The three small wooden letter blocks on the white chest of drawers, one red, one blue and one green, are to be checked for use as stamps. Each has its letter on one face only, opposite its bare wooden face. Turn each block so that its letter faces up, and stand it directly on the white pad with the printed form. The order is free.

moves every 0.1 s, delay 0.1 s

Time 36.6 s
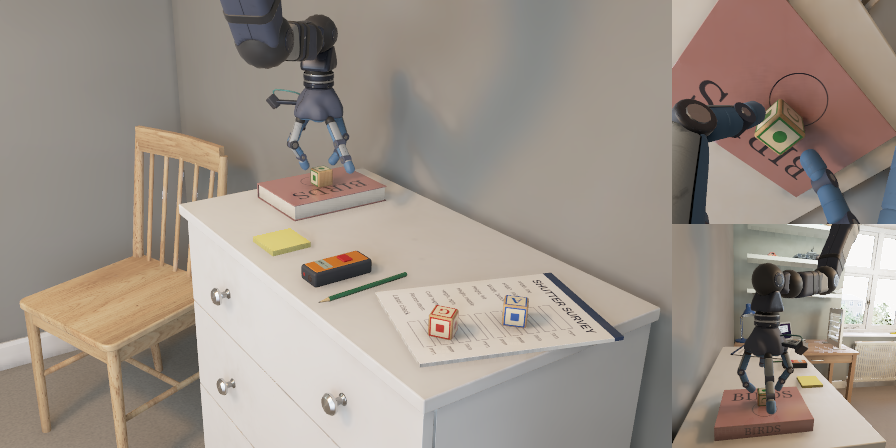C522 R493622627500600499585500553046t500469647i614500630m500531647r385500629e473551563

R500509500
hold
R500500500500500500500
hold
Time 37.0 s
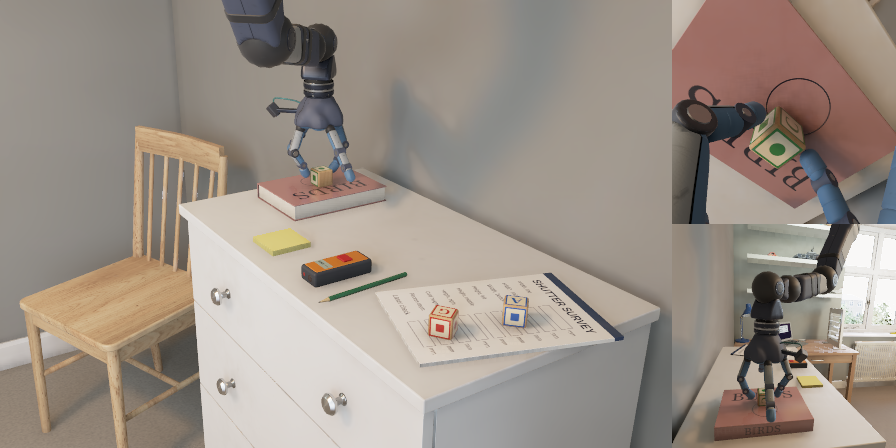C522 R493625627500600500584500554045t500470647i614500630m500531647r385500629e474550564

R500500500
hold
Rt500502500m500498500
Rt500505500m500495500
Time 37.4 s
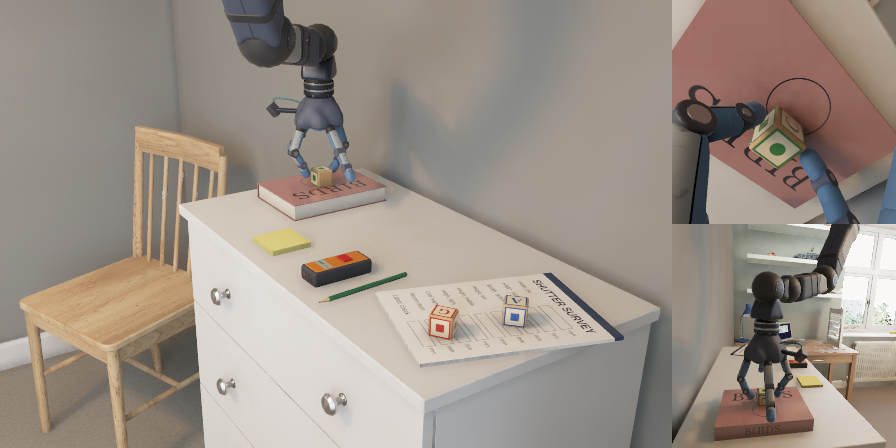C522 R493625627500600500584500554045t500470647i614500630m500531647r385500629e474550564

Rt500505500m500495500
Rt500505500m500495500
Rt500505500m500495500
Rt500505500m500495500
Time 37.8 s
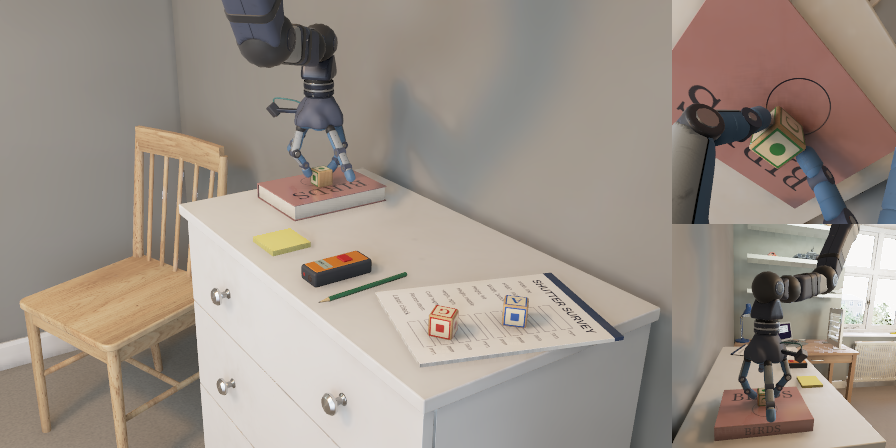C522 R493625627500600500584500554034t500476647i614500630m500526647r385500629e474550564

Rt500503500m500494500
Rt500503498m500495498r501500501
Rt500504498i497500502m500495497r503500503
R500495500i496500504r504500504
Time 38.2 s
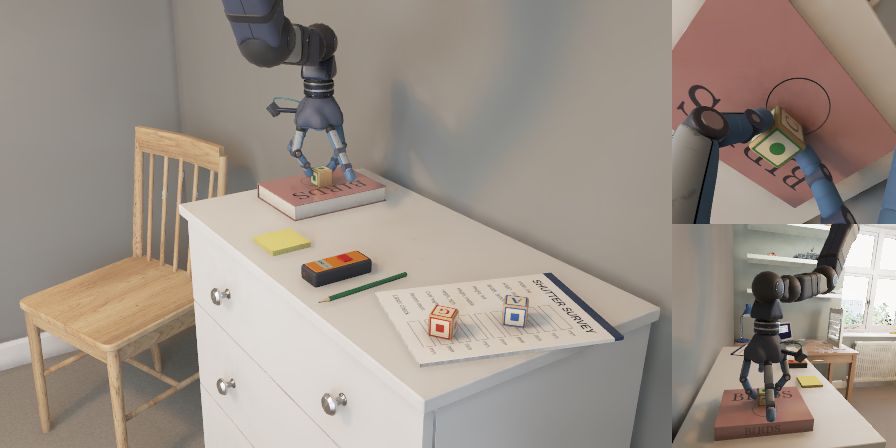C522 R493625627500600500584500554031t500477647i614500630m500524647r386500630e474550564

R500488500i496500504r505500504
R500483500i494500505
R500482500i497500503
R500489501
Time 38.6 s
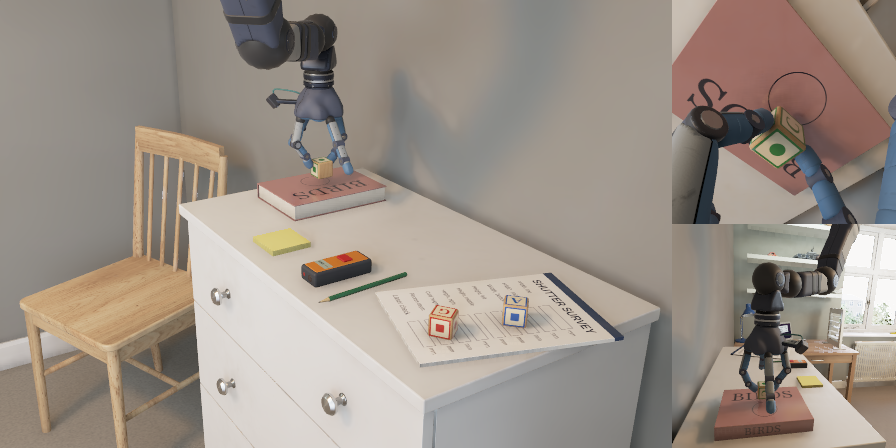C522 R493618627500600500584500554030t500477647i607500636m500524647r394500637e473551563

R500497500
hold
hold
R505499492500499500500
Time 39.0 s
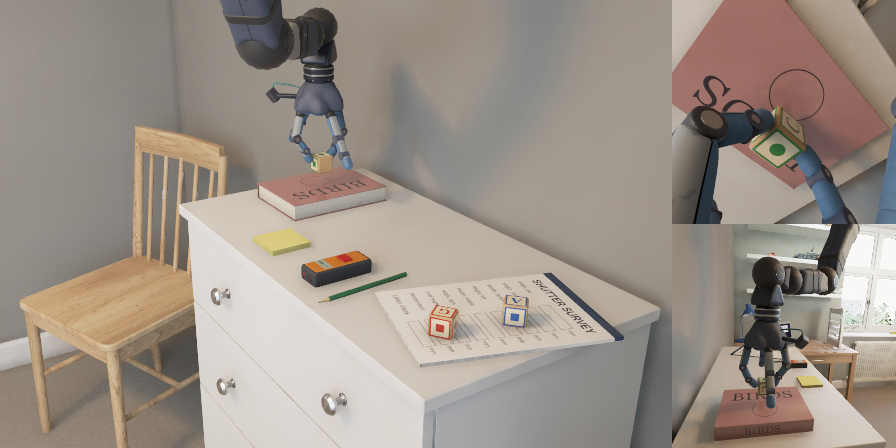C522 R493617627500600500584500554030t500477647i608500635m500524647r395500637e473551563

R511498482500498500500
R516499471500496500500
R519498466500495500500
R523499460500494500500
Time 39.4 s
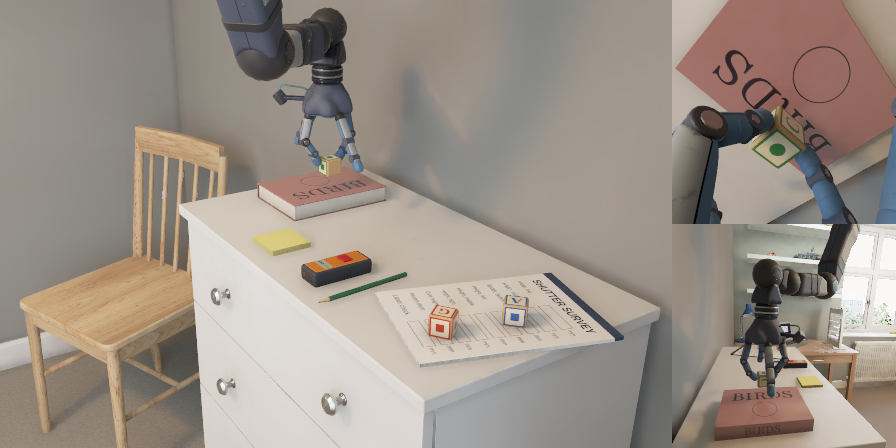C522 R498617617500600501582500558030t500477647i608500635m500524647r395500637e474554557

R525499457500492499500
R526501455500491499500
R526502455500491499500
R526503455500490499500
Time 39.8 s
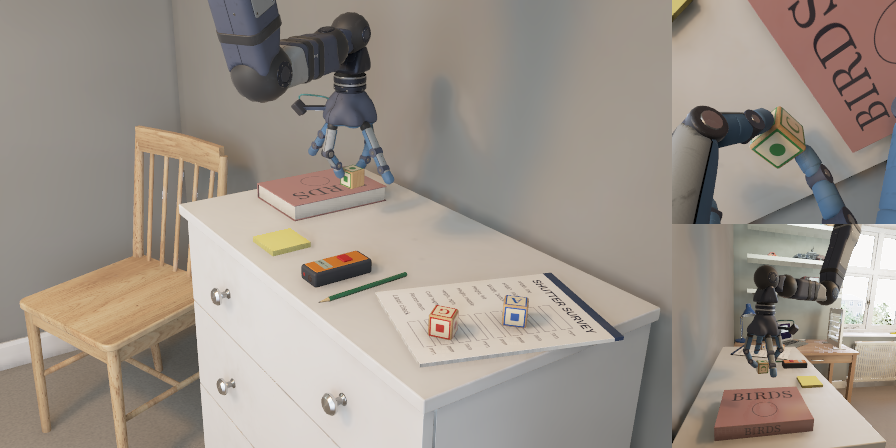C522 R509616598500600502574499567030t500477647i608500635m500524647r395500637e473559543

R526503455500489498500
R526503456500489498500
R526504456500490498500
R527504455499490498500
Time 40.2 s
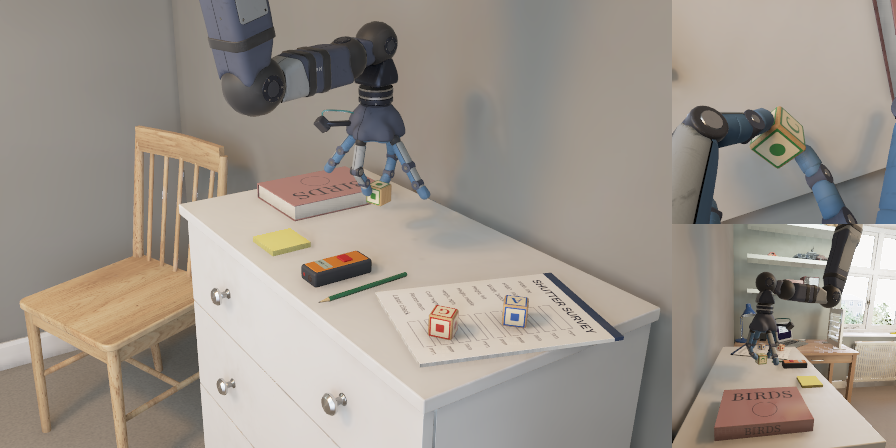C522 R522618576502600503560496580030t500477647i608500635m500524647r395500637e471562530

R527503455499489498500
R527503456499489498500
R527503456499490497500
R527503455498490497500
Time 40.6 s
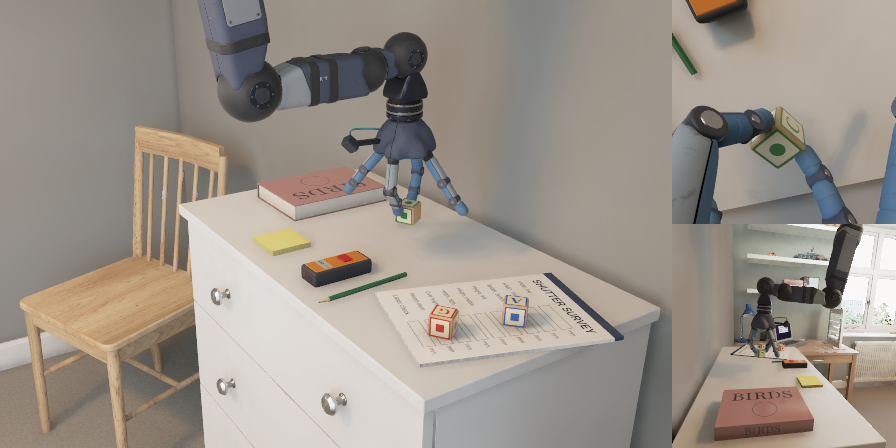C522 R534619556504600503546495588030t500478647i608500635m500524647r395500637e471563525

R526503455498489498500
R527503456498489498500
R528503456498490497500
R528503455498490498500
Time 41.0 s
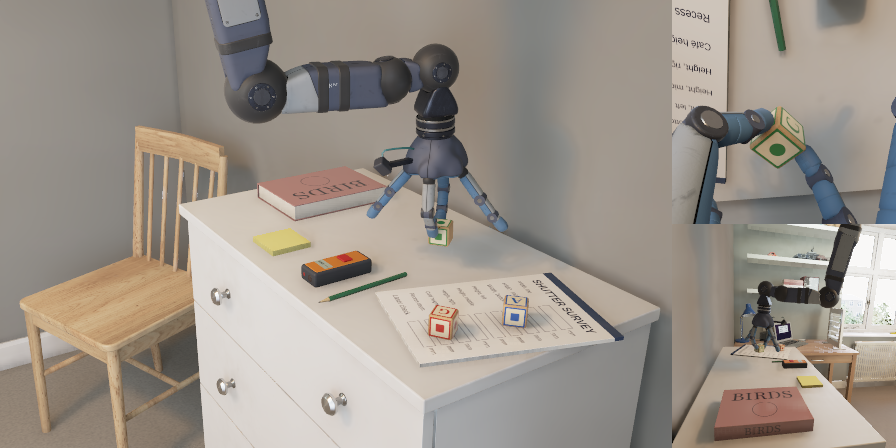C522 R545621536507600502531496595030t500477647i608500635m500524647r395500637e475562523

R527503455497490498500
R526505457497491495500
R523507460497492493500
R518508467497494492500
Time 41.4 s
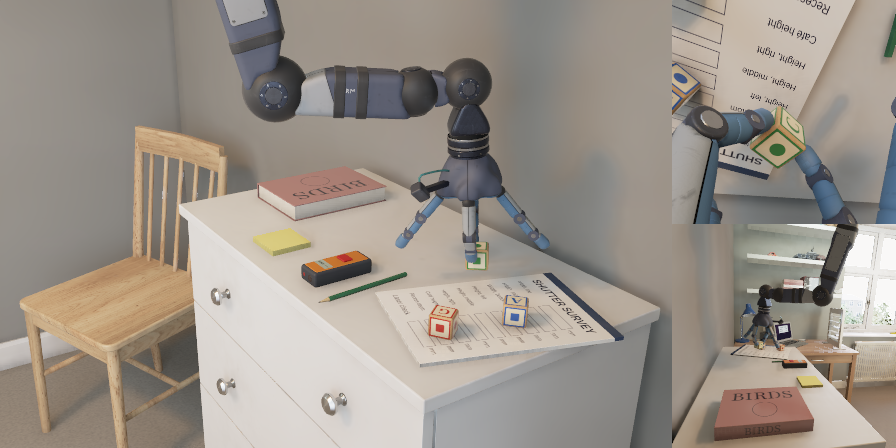C522 R554622520511599500519498598030t500477647i608500635m500524647r395500637e480561521

R513508474497496491500
R507509480498497491500
R504510486498499493500
R499511493498500496500
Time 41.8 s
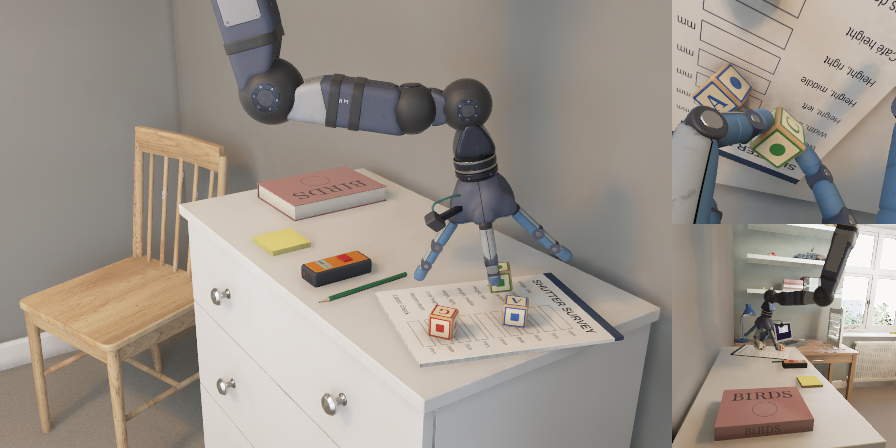C522 R560626509523597498512499599030t500477647i608500635m500524647r395500637e479561518

R495512499
R493509500
R492505501
R491503501500500501500
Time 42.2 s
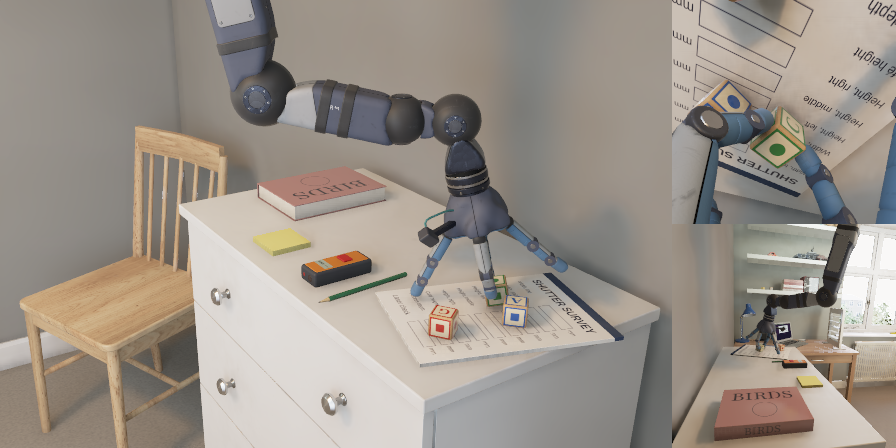C522 R557631508525597497512500599030t500477647i608500635m500524647r395500637e475562518

R492502501500500502500
R491502501501500502500
R490503501501500503500
R491503501500500503500
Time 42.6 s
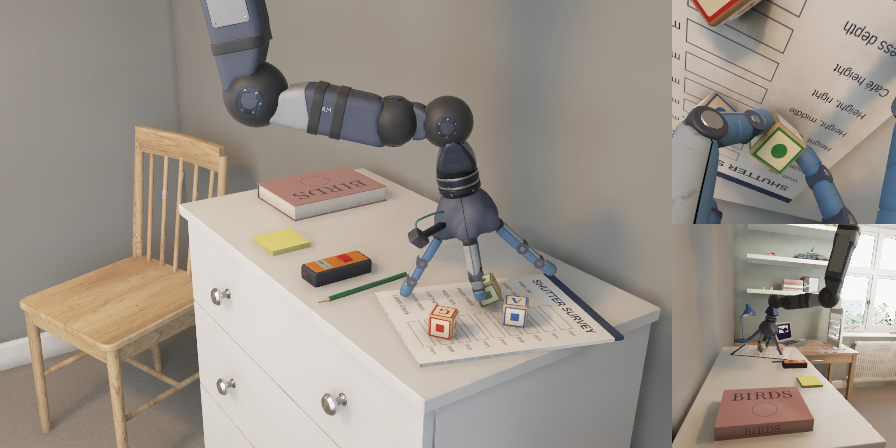C522 R553632509523597497512500599030t500478647i608500635m500524646r395500637e474563518

R493502501500500503500
R492503501501500505500
R494504501501500507500
R495505500501500508500
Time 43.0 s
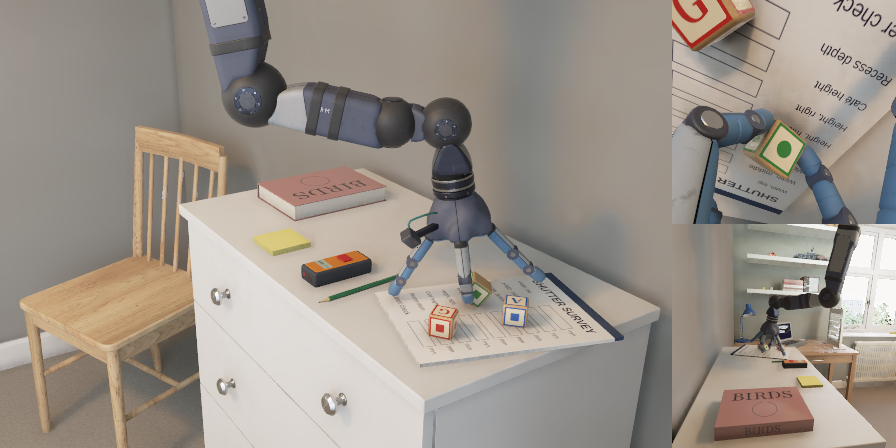C522 R550633509516599498512500599030t500478647i608500635m500524646r395500637e473563518

R496505500501500509500
R497505500501500508500
R497504501501500506500
hold
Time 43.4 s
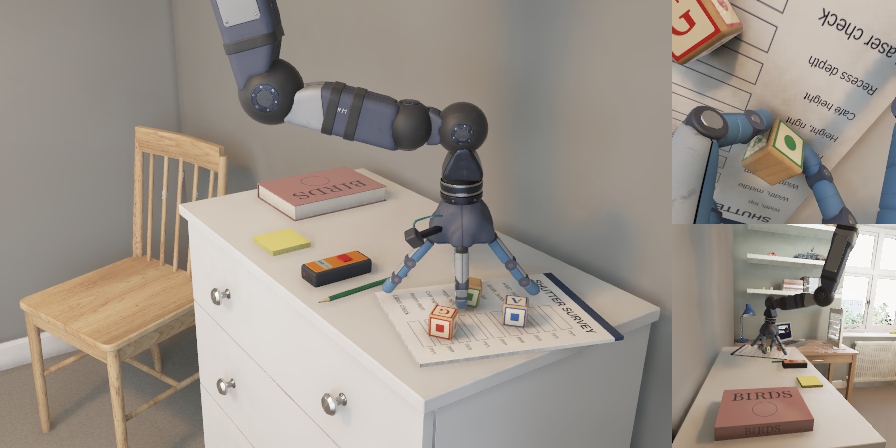C522 R548635509505600500512500599030t500478647i608500635m500524646r395500637e479561518

R499501500500500501500
hold
hold
R501500500500500502500t500503499i499500500m500497499r498500498
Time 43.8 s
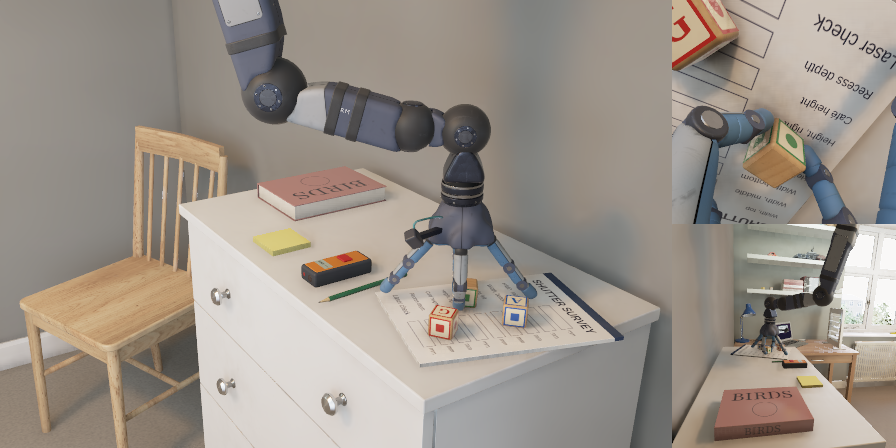C522 R547636509503600500512500599030t500478647i608500635m500524646r395500637e480561518

R501500500500500503500t500501500i499500500m500499500r499500499
Rt500499500i501500500m500501500r499500500
Ri501500500
Rt500499500m500501500
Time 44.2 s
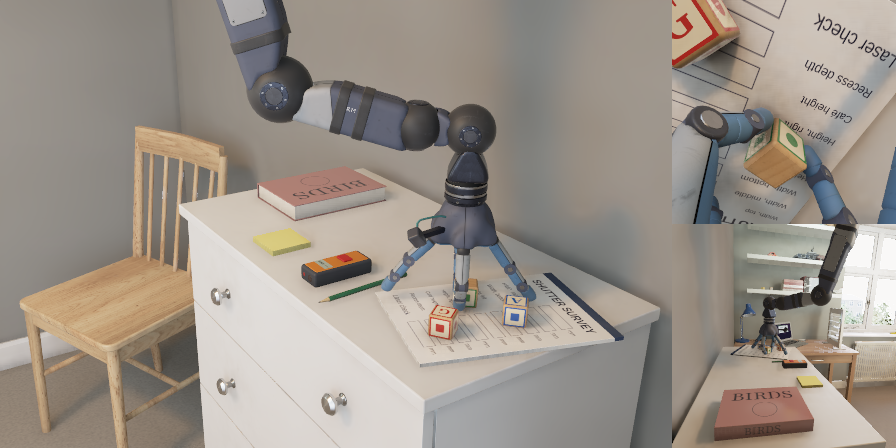C522 R547636509500600500512500599033t500476647i608500635m500525647r396500638e482561518

Rt500499500m500501500r499500499
Rt500497500m500503500r501500501
R500499500t500491500i502500498m500506500r497500498
R500496500i505500496m500506500r494500495
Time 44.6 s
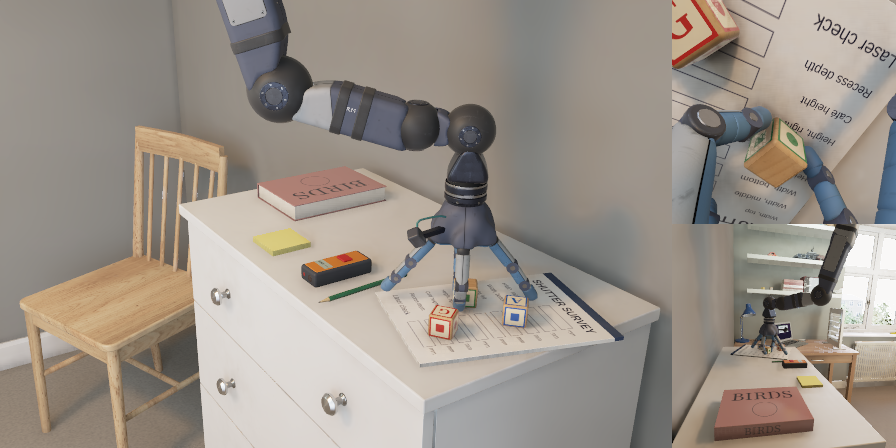C522 R547636509500600500512500599037t500474647i608500635m500527647r395500637e482561518

R501492500i504500497r493500494
R501490501t500499500i507500494r496500496
R501491501i504500496r493500494
R499495500i503500497
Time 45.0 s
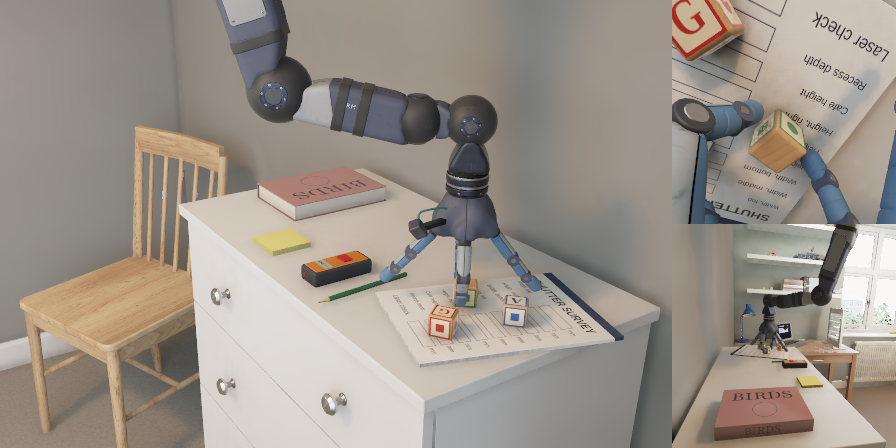C522 R548632510500600500512500599048t500468647i613500631m500532647r392500635e482561518

hold
R500500500
Rr497500497
hold
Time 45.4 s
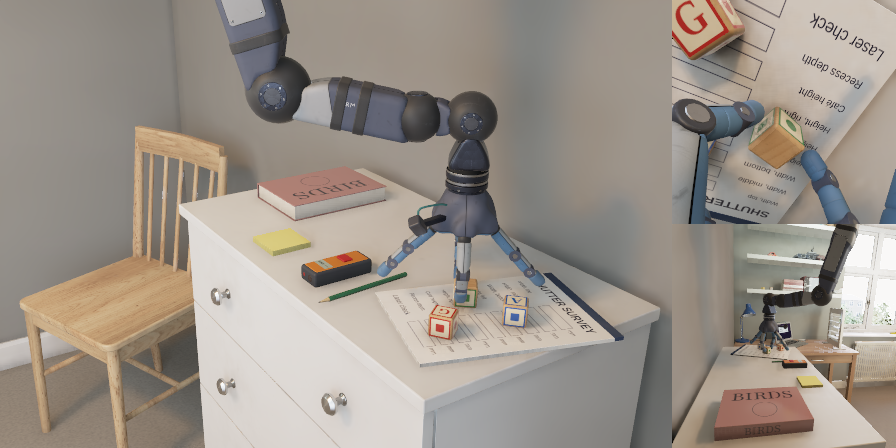C522 R548631510500600500512500599048t500468647i614500629m500532647r387500631e482561518

Rt500503500m500498500r498500498
Rt500506500m500494500
Rt500506500
Rt500506500m500494500
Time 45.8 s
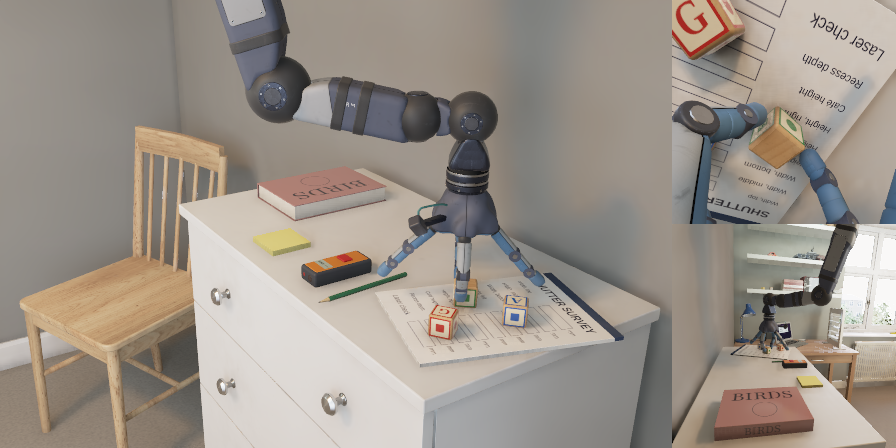C522 R548631510500600500512500599039t500473647i614500629m500528647r388500631e482561518

Rt500506500m500494500
Rt500506500m500494500
Rt500506500m500494500
Rt500504498i499500501m500495498r498500498
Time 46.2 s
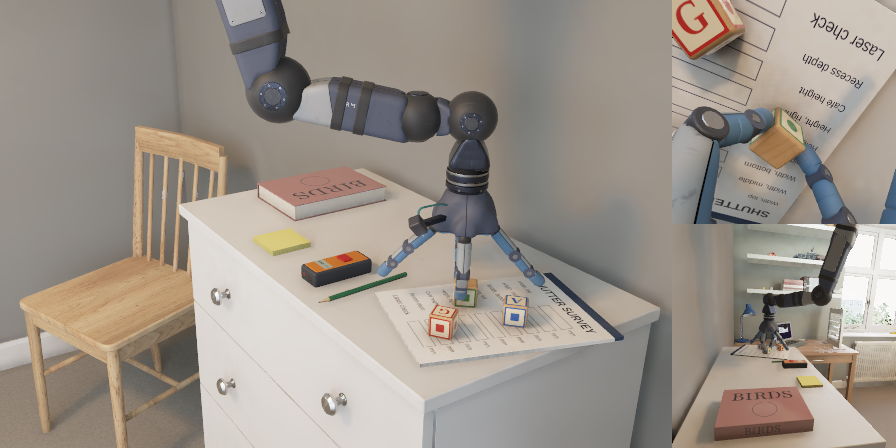C522 R548631510500600500512500599031t500477648i614500629m500524648r388500631e482561518

R500499500t500504497i495500504m500494496r501500501
R500494500i494500505r502500502
R500488500i494500505m500494497r502500502
R500484500i495500504r502500502
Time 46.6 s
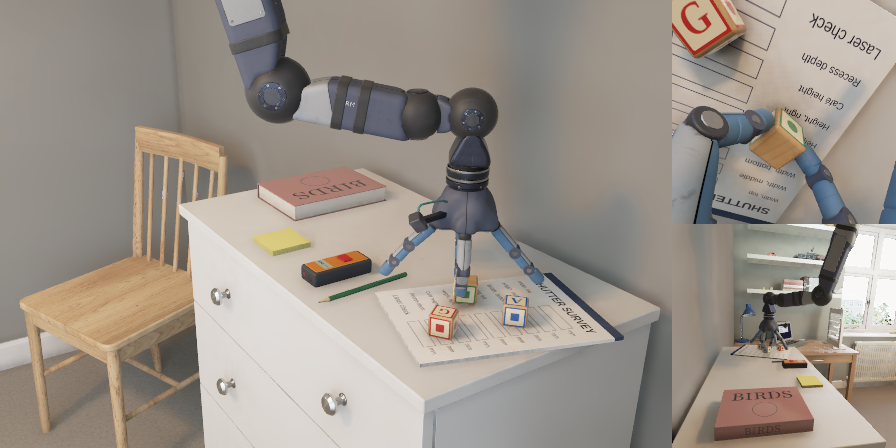C522 R548629510500600500512500599030t500478647i610500633m500524646r389500633e481561517

R500483500i494500504
R500489500
hold
hold
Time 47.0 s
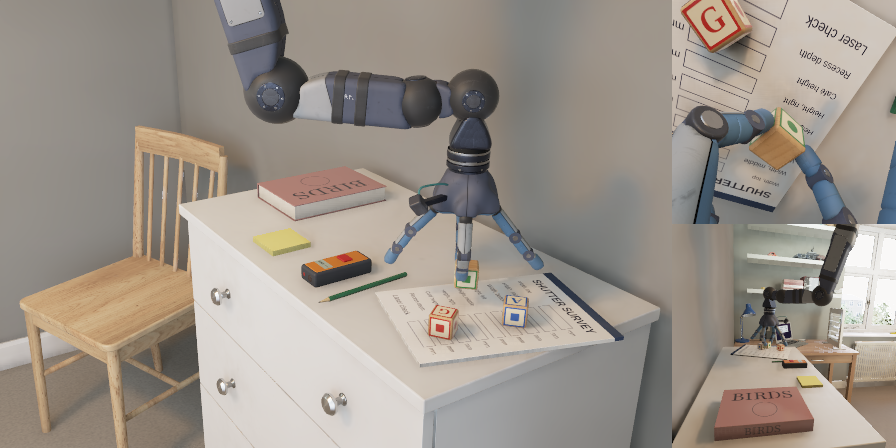C522 R548624510500600500512500599030t500478647i604500637m500524646r392500635e481561518

hold
R504501500500500498500
R507502500500500495500
R509503501499499492500
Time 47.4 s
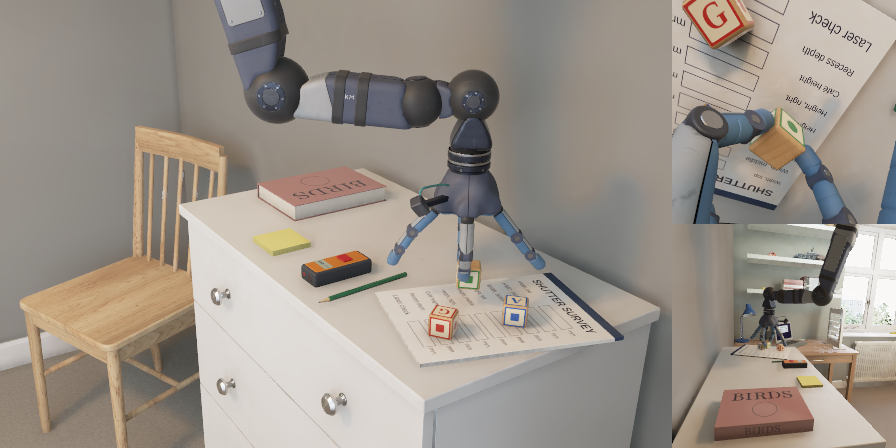C522 R549624510502600500512500599030t500478647i603500638m500524646r392500635e481561518

R511503501499499490500
R511504500499500489500
R511505501499499489500
R508505501499499491500
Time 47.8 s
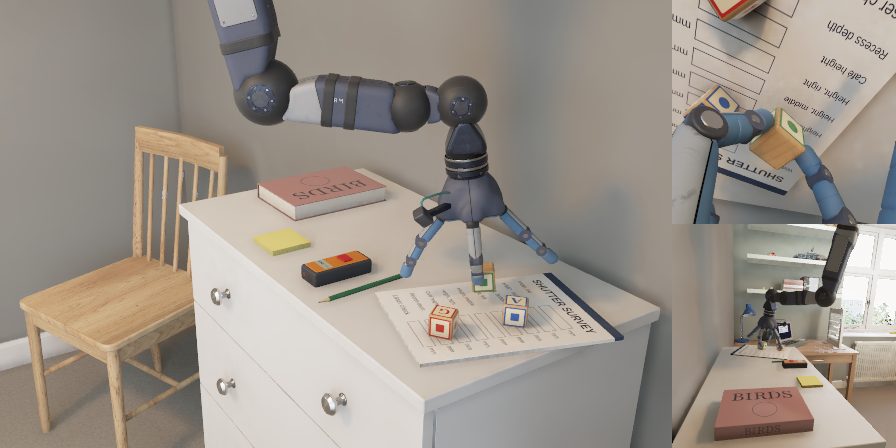C522 R554626510517599498511500599030t500478647i603500638m500524646r392500635e477562518

R505506501499500494500
R500509501500500496500
R496511501
R492509500500500500500
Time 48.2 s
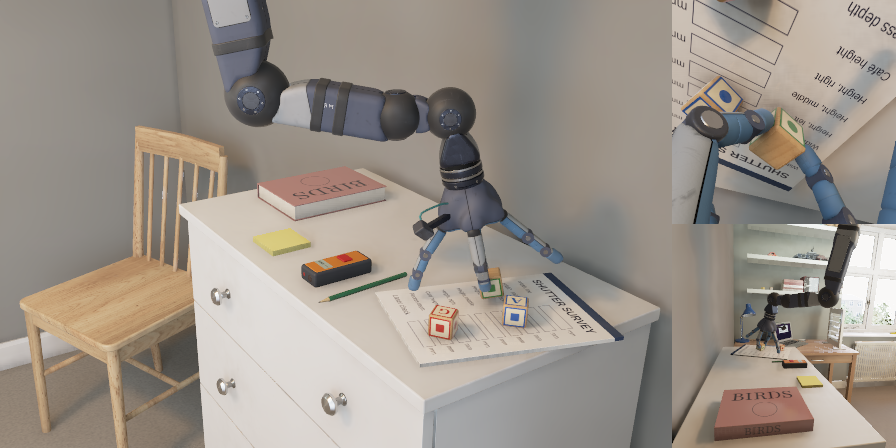C522 R556629510525597498511500599030t500478647i603500638m500524646r392500635e474562519

R493505501500500501500
R492503501500500502500
R491502501500500503500
R490502501500500503500
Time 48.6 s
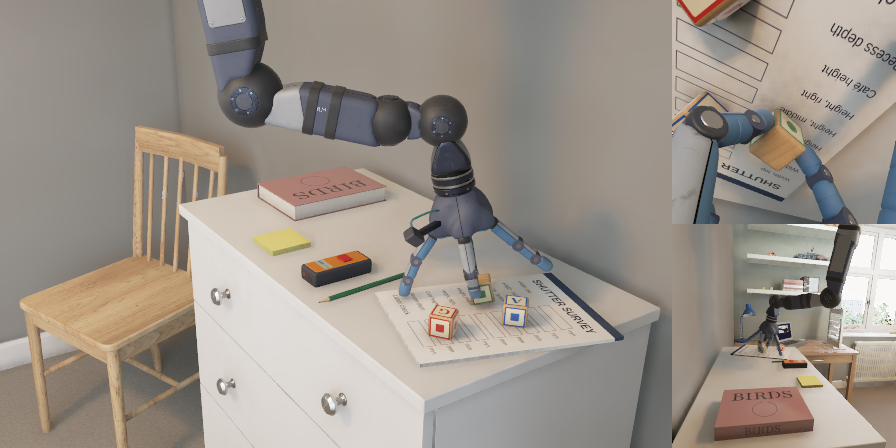C522 R552631510522597498511500599030t500478647i603500638m500524646r392500635e471563519

R491503501500500503500
R491503501500500503500
R492503501501500503500
R493504500501500505500
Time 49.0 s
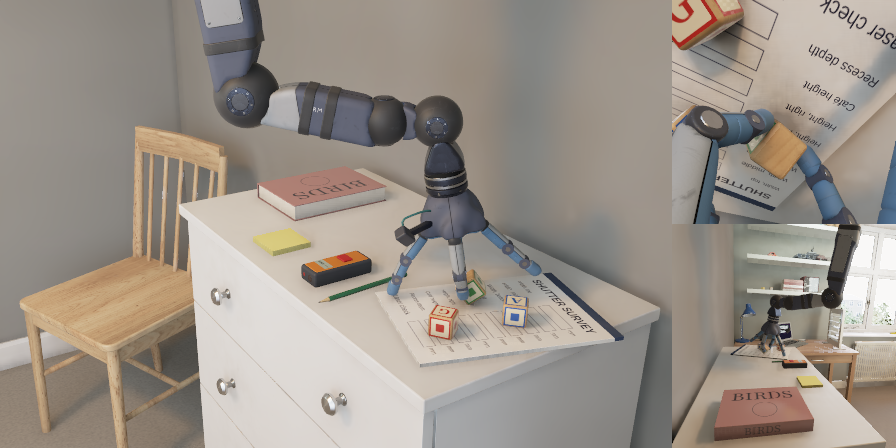C522 R548632511519598498511500599030t500478646i603500638m500524646r392500635e470563519

R494504500501500507500
R496504501501500507500
R495505500500500507500
R496504500500500507500
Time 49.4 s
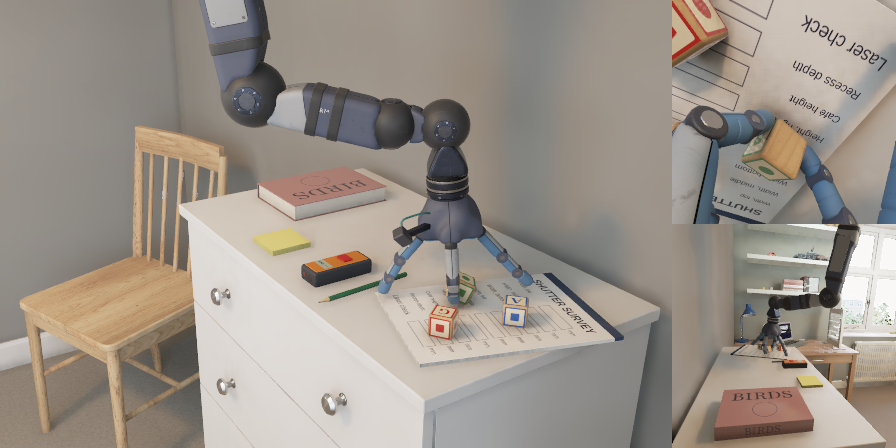C522 R545634511509600499511500599030t500478646i603500638m500524646r392500635e473563519

R497504501501500506500
hold
R499500500500500501500
hold
